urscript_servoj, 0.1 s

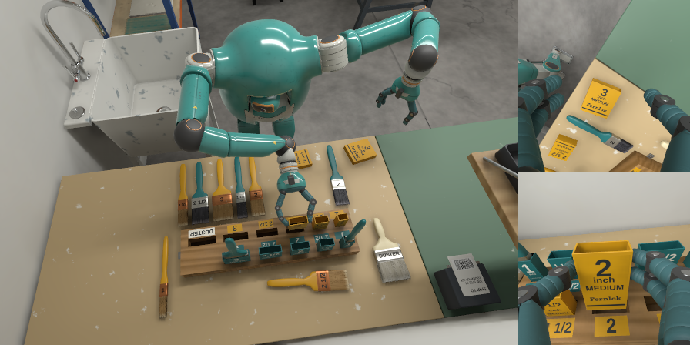R joints 124 36 -100 110 25 -87 -151, 617 20 144, 95 2 -32, 1 -100 -5, 54, tips 0 -36 145, 12 35 147, -12 35 146. L joints 137 132 -92 133 -69 104 62, 279 427 176, -1 0 -100, 85 52 -1, 92, tips 0 55 146, 12 -54 147, -12 -54 147. Torso joints 397. Base. Camera 904 -93 1010, -48 2 -88, 12 99 -5
servoj([2.1712, 0.6321, -1.7521, 1.9189, 0.4313, -1.5175, -2.6383]) # right
rq_move(146) # right
set_thumb([0.000, -0.036, 0.145]) # right
set_index([0.012, 0.035, 0.147]) # right
set_middle([-0.012, 0.035, 0.146]) # right
servoj([2.3938, 2.3084, -1.6014, 2.3157, -1.2083, 1.8138, 1.0773]) # left
rq_move(69) # left
set_thumb([0.000, 0.055, 0.146]) # left
set_index([0.012, -0.054, 0.147]) # left
set_middle([-0.012, -0.054, 0.147]) # left
set_torso([0.397])
set_base([0.000, 0.000, 0.0000])

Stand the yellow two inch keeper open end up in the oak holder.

servoj([2.1506, 0.6177, -1.7668, 1.9114, 0.3978, -1.5425, -2.6092]) # right
rq_move(175) # right
set_thumb([0.000, -0.031, 0.144]) # right
set_index([0.012, 0.031, 0.146]) # right
set_middle([-0.012, 0.032, 0.146]) # right
rq_move(68) # left
set_thumb([0.000, 0.055, 0.145]) # left
